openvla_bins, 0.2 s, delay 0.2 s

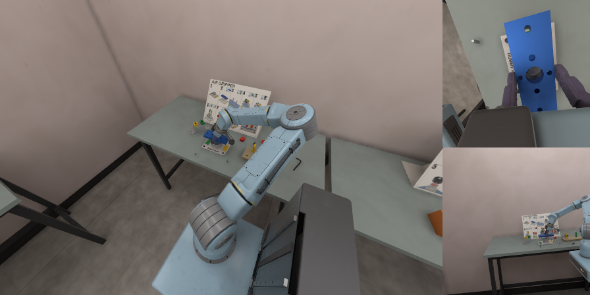R -39 -51 859, -37 49 79, 45 -64 62, 56. Camera 684, 0 -68 -73

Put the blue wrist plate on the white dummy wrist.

129 129 131 129 129 129 163
